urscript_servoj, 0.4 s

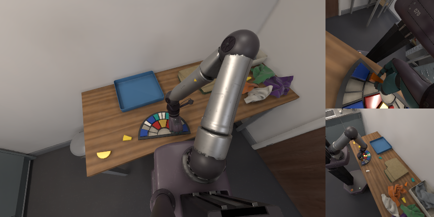R joints 20 52 36 123 147 -51 30, 285 43 43, 9 5 -99, -97 -20 -10, 6, tips 15 32 124, 15 62 125, 7 45 63, -10 43 56, -22 42 50. Torso joints 755. Base. Camera 8 149 804, 49 -4 -87, -7 -100 0
servoj([0.3428, 0.9063, 0.6233, 2.1502, 2.5579, -0.8912, 0.5307])
rq_move(239)
set_thumb([0.015, 0.032, 0.124])
set_index([0.015, 0.062, 0.125])
set_middle([0.007, 0.045, 0.063])
set_ring([-0.010, 0.043, 0.056])
set_little([-0.022, 0.042, 0.050])
set_torso([0.755])
set_base([0.000, 0.000, 0.0000])

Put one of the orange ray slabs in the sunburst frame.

servoj([0.2985, 0.9553, 0.5936, 2.1226, 2.5426, -0.8923, 0.5634])
rq_move(255)
set_thumb([0.016, 0.046, 0.120])
set_index([0.017, 0.048, 0.121])
set_little([-0.021, 0.041, 0.051])
